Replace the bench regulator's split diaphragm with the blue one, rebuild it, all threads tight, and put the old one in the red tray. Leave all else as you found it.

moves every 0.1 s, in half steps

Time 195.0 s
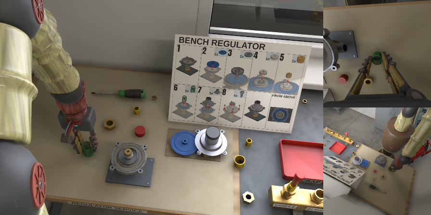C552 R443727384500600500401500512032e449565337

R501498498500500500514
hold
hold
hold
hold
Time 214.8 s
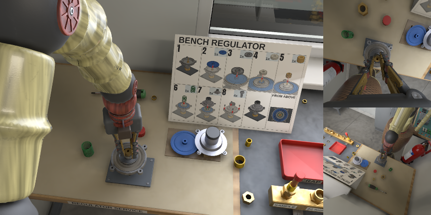C552 R477706369500600500598500520018e467548315

R499496498500406500500
R501496498500382500500
R501496498500380500500
R501496498500380500500
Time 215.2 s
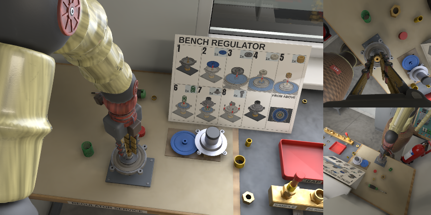C552 R477706369500600500552500585018e467548315

R499496498502380499500
R499496498502380499500
R499496498502380499500
R499496498499380498500
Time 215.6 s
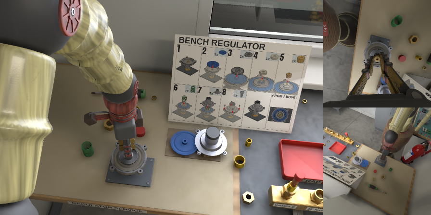C552 R477706369500600500471500596018e467548315

R499496498499380498500
R501496498500380500500
R501496498500380500500
R501496498500380500500
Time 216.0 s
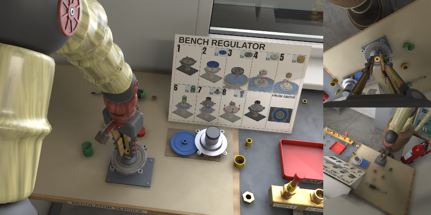C552 R477706369500600500409500541018e467548315

R499496498500380500500
R499496498499380498500
R499496498501380498500
R499496498502380499500
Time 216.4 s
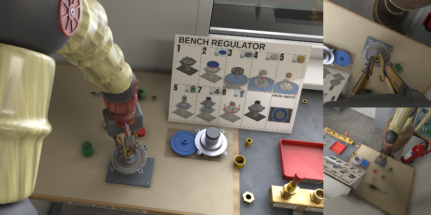C552 R477706369500600500409500459018e467548315

R501496498500380500500
R501496498499380498500
R499496498501380498500
R499496498501380498500
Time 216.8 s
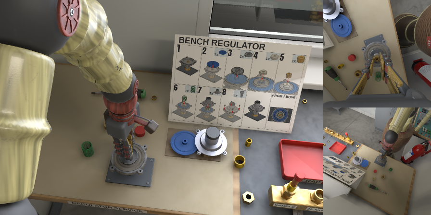C552 R477706369500600500471500404018e467548315

R499496498501380498500
R501496498500380500500
R501496498500380500500
R501496498502380499500
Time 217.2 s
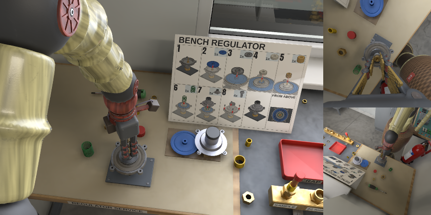C552 R477706369500600500553500415018e467548315

R499496498501388498510
R499496498502426499509
R501496498500470500500
hold
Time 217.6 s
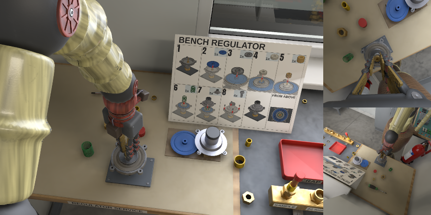C552 R477706369500600500584500445020e467548315

hold
hold
R499498498500508500500
R499498498500548500500
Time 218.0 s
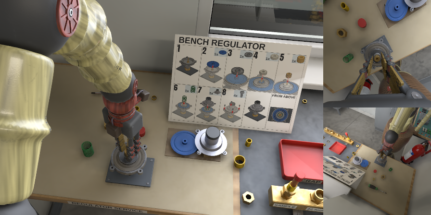C552 R477706369500600500581500441027e467548315

R499498498501590502500
R501498498501614502500
R503496497500620500500
R502496499500620500500
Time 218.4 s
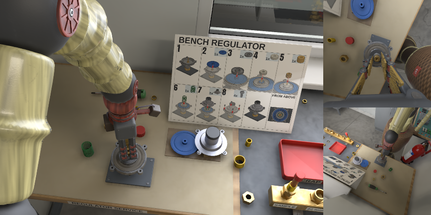C552 R477706369500600500514500401027e467548315

R502496499500620500500
R501498498500620500500
R501498498500620500500
R501498498501620502500
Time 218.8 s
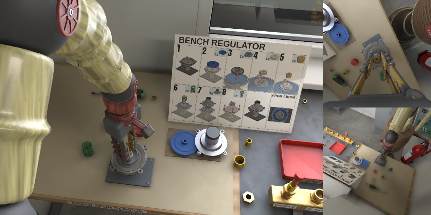C552 R477706369500600500435500424027e467548315

R501496498501620502500
R501496498501620502500
R501496498500618500500
R501498498500618500500
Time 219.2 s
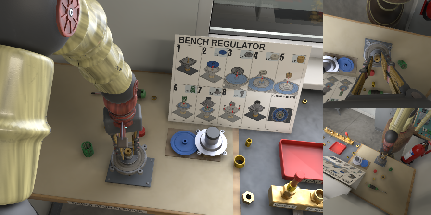C552 R477706369500600500400500498027e467548315

R499498498501620502500
R499498498501620502500
R501496498501620502500
R501496498501620502500
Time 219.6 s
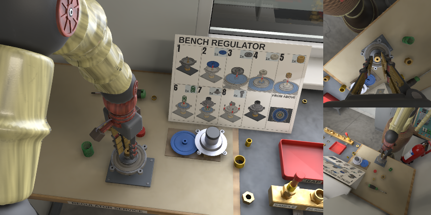C552 R477706369500600500432500574027e467548315

R499496498501620502500
R499498498498620501500
R499498498498620501500
R499498498501620502500
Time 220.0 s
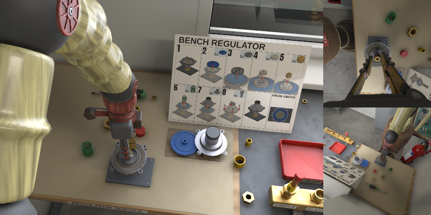C552 R477706369500600500511500599027e467548315

R499498498501620502500
R501496498500620500500
R502496499500620500483
R499498498500620500500
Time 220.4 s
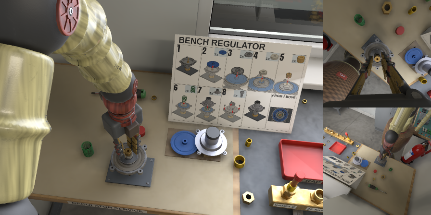C552 R477706369500600500582500557027e467548315

R499498498501612502500
R501498498500572500500
R501496498500528500500
hold
